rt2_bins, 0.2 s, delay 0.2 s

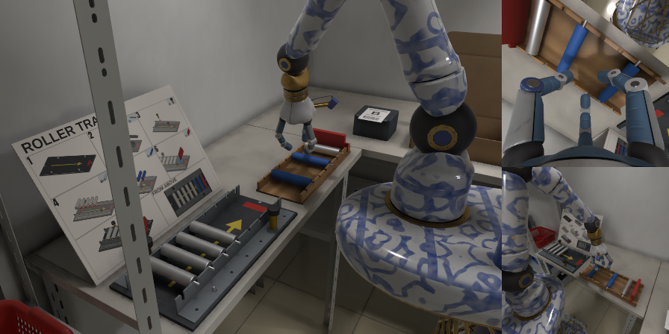R 361 -233 99, -6 -25 -97, 22 94 -25, 43, tips 0 -30 147, 25 15 147, -26 15 147. Base. Camera 186 778 562, 26 -85 -46, -96 -29 -2

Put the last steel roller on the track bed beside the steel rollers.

0 118 93 126 123 129 126 178 128 128 128 128 128 128 128 128 128 128 128 128
